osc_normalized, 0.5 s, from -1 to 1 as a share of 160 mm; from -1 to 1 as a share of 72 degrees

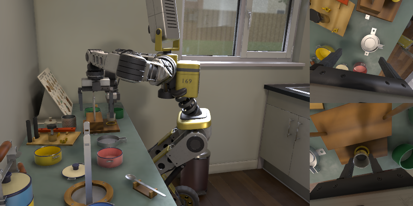R 313 63 69, 0 0 -100, 39 -92 0, 44. L 301 302 171, 0 0 -100, -91 -42 0, 110. Base. Camera -85 1312 465, 13 -96 -25, -99 -14 3

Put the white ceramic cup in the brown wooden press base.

[0.003, -0.011, -0.074, 0.003, 0.006, 0.001, 0.28, 0.000, 0.000, 0.000, 0.000, 0.000, 0.000, -1.00, 0.000, 0.000, 0.000]
